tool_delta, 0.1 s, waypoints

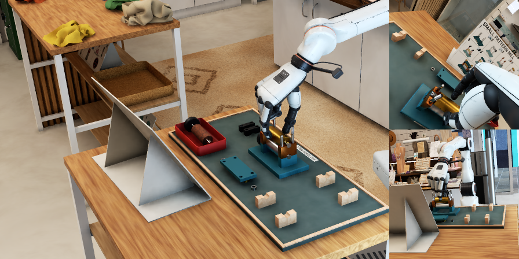R 170 877 1646, -5 99 12, -91 0 -42, 20, tips 21 38 177, 21 93 178, 10 64 89, -14 61 80, -31 60 72. Camera 994, -4 46 89, 100 8 0

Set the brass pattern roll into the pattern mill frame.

R490498462500500500508t500494500i500506500m500500503r500497504l500499502
